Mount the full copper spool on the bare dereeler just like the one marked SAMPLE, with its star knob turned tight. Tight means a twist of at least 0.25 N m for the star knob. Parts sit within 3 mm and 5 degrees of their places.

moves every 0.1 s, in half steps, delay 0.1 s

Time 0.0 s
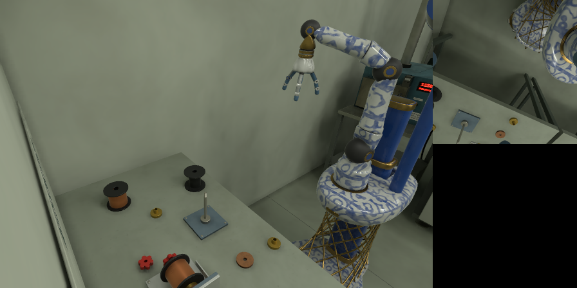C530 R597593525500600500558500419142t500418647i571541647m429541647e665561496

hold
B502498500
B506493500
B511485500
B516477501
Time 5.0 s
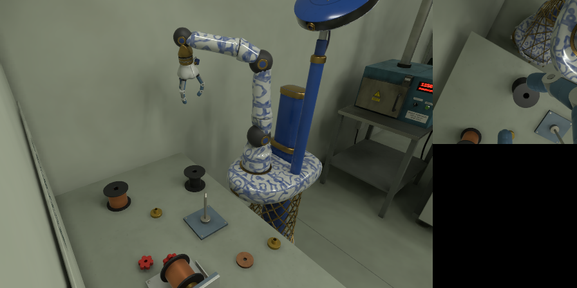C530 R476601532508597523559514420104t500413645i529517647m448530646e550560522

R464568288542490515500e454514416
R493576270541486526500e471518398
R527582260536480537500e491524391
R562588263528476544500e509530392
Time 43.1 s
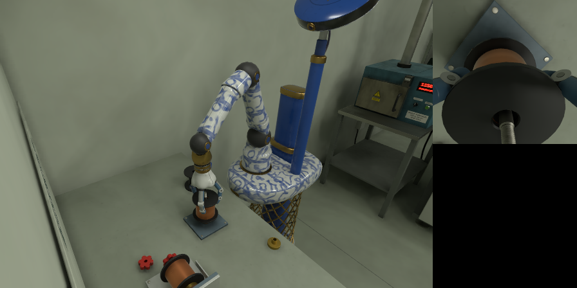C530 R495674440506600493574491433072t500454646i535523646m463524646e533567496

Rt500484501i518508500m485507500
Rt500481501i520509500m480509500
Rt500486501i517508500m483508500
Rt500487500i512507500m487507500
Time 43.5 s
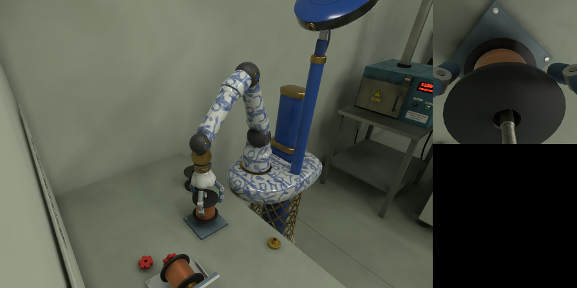C530 R495674440506600493574491433103t500438647i551530647m450530647e533567496

Rt500493500m493504500
hold
hold
hold
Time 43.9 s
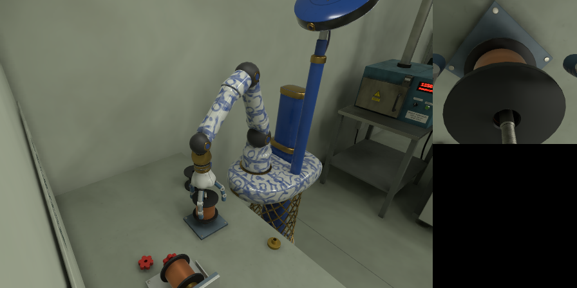C530 R495674440506600493574491433129t500427647i563537647m437536647e533567496

R500474500t500506500i499499500m502499500
R503446499t500512500i494496500m507496500
R512416495t500512500i491494500m510494500
R525400489502500501500t500508500i491494500m510494500
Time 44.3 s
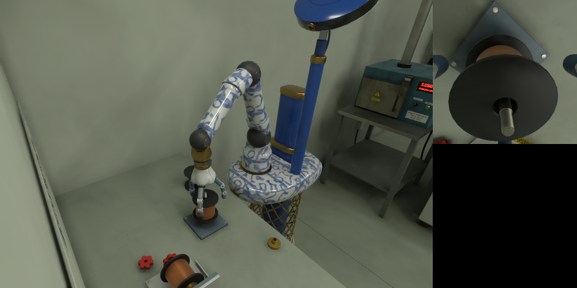C530 R495671440506600493574491433126t500430647i562536647m438536647e535566498

R553406475503500502500t500504500i490494500m510494500
R581428463t500503500i490495500m510494500
R599472455504500500500t500504500i490495500m510494500
R605516454506500501500t500506500i490494500m510494500
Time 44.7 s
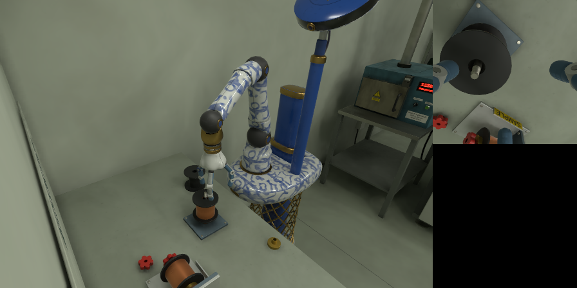C530 R506650435505600494574493433098t500441647i549528647m452528647e543563503

R599554455t500508500i490494500m510494500
R595572460503502502500t500509500i490494500m510494500
R591578462t500508500i490494500m510494500
R592578460502500501500t500509500i489494500m511494500
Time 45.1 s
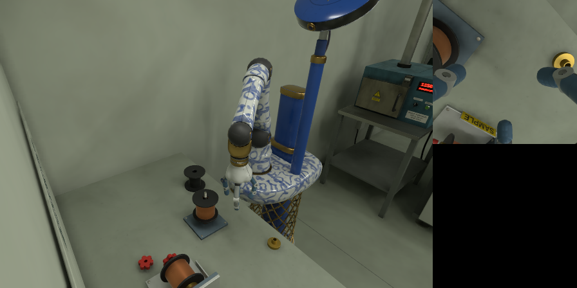C530 R524657427503600497574496432078t500448647i539523647m462522647e545564498

R596570461503500502500t500512500i489494500m510495500
R600562458t500512500i495497500m505498500
R594560461501502503500t500513500i496497500m503498500
R578562469t500502499i496498499m503498499
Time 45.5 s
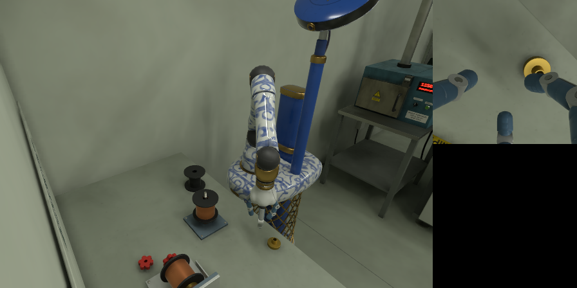C530 R544673419501600500573499432052t500460647i527516647m474515647e546568485

R549556479500500500500t500504498i491495497m509495497
R518546492t500504500i499500500m501500500
R503528499t500505499i497498499m503498499
Rt500508498i493496497m506496497
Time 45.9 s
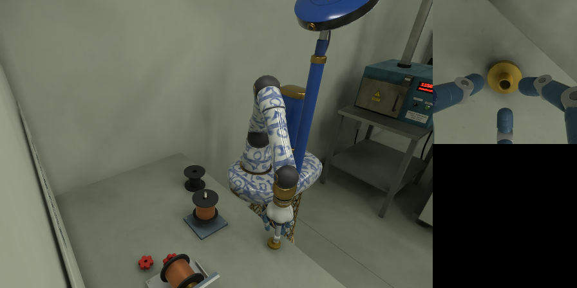C530 R558685413500600501573501432038t500468646i521512645m479512645e549574475

Rt500501501i503501501m497501501
hold
Rt500498502
hold
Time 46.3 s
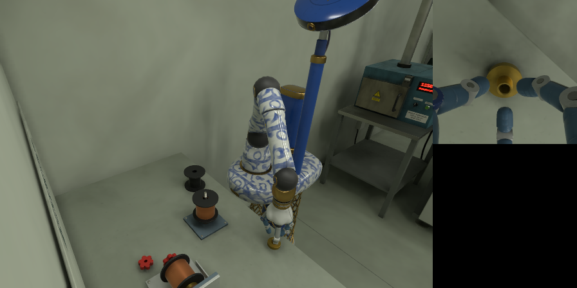C530 R558687413500600501573500432035t500473646i521512646m479512646e548574474

R498506499t500506500i496498500m504498500
R499518497m504498500
R498524496t500506500i495498500m504498500
R499524497t500506500i495498500m504498500
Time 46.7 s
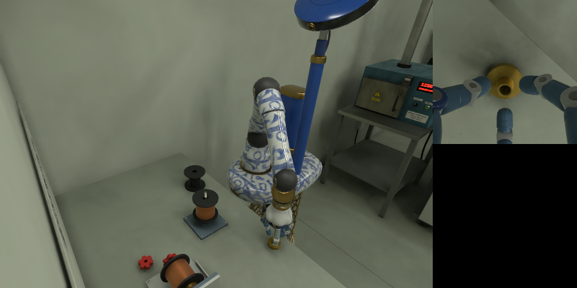C530 R558689413501600501573500432032t500476647i521512647m479512646e548575473

R498516499t500506500i495498500m504498500
R500508500t500506500i495497500m504498500
Rt500506500i495497500m504498500
Rt500501500i495497500m504498500
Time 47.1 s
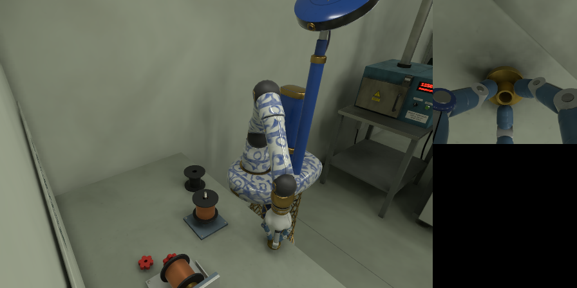C530 R558692412501600501573500432022t500482647i517510647m482510647e548576471

Ri500499499m504497500
Rt500499499m504497500
Rt500504498i496497498m502499499
Rt500509497i489494496m507496496
Rt500511496i486492494m510495494
